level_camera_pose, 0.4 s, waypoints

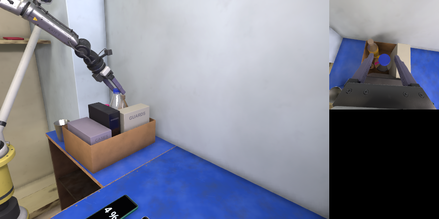R -207 245 890, 40 78 48, 78 0 -63, 62. Camera 518, 1 35 94, 100 -4 0
R448561473540578548578500437062

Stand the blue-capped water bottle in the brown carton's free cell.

R445546469539578549578500437062
